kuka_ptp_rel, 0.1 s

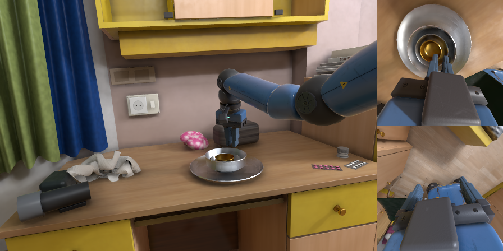R joints -25 36 71 0 -107 25, 584 19 757, 0 0 -100, 0 -100 0, 94. L joints 59 54 50 8 -94 -58, 451 776 836, 21 8 -97, 0 -100 -8, 14. Torso joints 532. Camera -253 445 1073, 79 58 -21, 58 -81 -7

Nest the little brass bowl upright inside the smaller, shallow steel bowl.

R: PTP_REL {A1 -0.02, A2 0.04, A3 -0.09, A4 -0.01, A5 0.03, A6 0.01}
L: PTP_REL {A1 0.08, A2 -2.39, A3 6.62, A4 0.11, A5 -4.19, A6 0.50}
L: GRIP(54.1)
